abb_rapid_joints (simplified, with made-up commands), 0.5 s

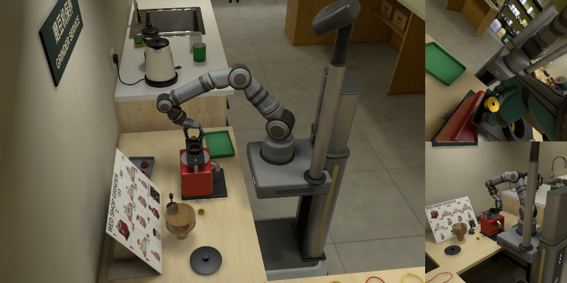R joints 26 36 26 82 -12 102 -173, 415 -65 217, 0 0 -100, -100 9 0, 33, tips 12 16 105, 20 62 105, 5 62 105. Torso joints 509. Base. Camera 433 1270 1252, -6 -78 -62, -100 8 -1
MoveAbsJ [26.4,36.0,26.4,82.4,-11.9,102.5,-172.7], v10, fine, tool0;
g_MoveTo 33.1;
Set_thumb [12.2,16.4,104.5];
Set_index [20.2,61.9,105.3];
Set_middle [4.8,62.2,105.3];
Set_torso [508.5];
Set_base [0.0,0.0,0.0];

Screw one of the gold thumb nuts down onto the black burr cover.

MoveAbsJ [26.8,36.2,27.1,82.3,-12.3,102.5,-172.5], v10, fine, tool0;
g_MoveTo 21.7;
Set_thumb [12.2,22.4,104.5];
Set_index [20.2,56.9,105.3];
Set_middle [5.8,57.2,105.3];
Set_base [0.2,-0.1,0.0];
